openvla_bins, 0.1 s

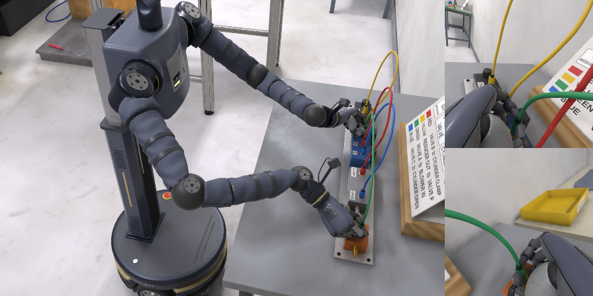R 389 220 1202, 80 42 43, 10 60 -79, 3, tips 18 34 106, 18 58 108, 7 45 62, -11 43 56, -22 42 50. L 494 -56 1496, 75 64 17, -42 66 -62, 2, tips 18 -34 106, 18 -58 108, 6 -45 63, -10 -43 56, -22 -42 50. Base. Camera 1057, -1 -74 -68

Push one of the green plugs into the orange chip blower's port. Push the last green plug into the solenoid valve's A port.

128 129 129 128 128 128 0 128 128 128 128 128 128 128 128 128 128 128 128 128 128 128 128 129 129 128 128 128 0 128 128 128 128 128 128 128 128 128 128 128 128 128 128 128 128 128 128
